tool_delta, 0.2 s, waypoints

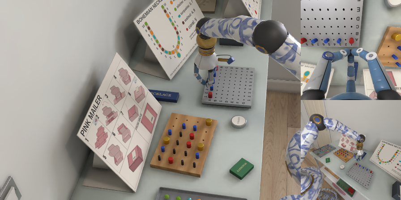R 112 1104 1291, 0 100 1, -69 0 -72, 4, tips 0 -11 146, 8 5 146, -8 4 146. Camera 2017, -7 67 74, 100 10 0

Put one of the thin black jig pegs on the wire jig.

R499454506501500500496t500510495i487493492m514492492
